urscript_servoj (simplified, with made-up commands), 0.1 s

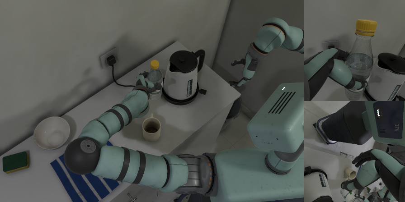R joints 102 44 -53 104 -95 103 48, 406 16 338, 46 42 -78, -88 13 -45, 53, tips 13 7 105, 18 72 105, 3 72 105. L joints 18 119 -22 136 -160 26 -34, 464 294 244, 40 -66 -64, -85 -52 0, 52, tips 13 -8 105, 18 -72 105, 3 -72 106. Torso joints 226. Camera -175 359 1163, 51 -5 -86, -9 -100 0
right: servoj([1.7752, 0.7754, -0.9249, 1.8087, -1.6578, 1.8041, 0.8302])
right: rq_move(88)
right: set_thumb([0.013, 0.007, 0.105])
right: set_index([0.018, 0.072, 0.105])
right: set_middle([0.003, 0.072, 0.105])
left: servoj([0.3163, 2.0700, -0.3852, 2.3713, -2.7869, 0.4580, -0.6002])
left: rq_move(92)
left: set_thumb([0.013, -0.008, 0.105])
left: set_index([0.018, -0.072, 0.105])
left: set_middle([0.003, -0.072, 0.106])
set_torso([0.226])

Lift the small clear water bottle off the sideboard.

right: servoj([1.8043, 0.7428, -0.9534, 1.7279, -1.6222, 1.8726, 0.8878])
right: rq_move(87)
right: set_thumb([0.013, 0.006, 0.105])
right: set_middle([0.003, 0.073, 0.105])
left: servoj([0.2416, 2.0081, -0.2959, 2.4051, -2.7248, 0.3970, -0.7355])
left: rq_move(139)
left: set_thumb([0.016, -0.034, 0.100])
left: set_index([0.017, -0.054, 0.104])
left: set_middle([0.004, -0.062, 0.104])
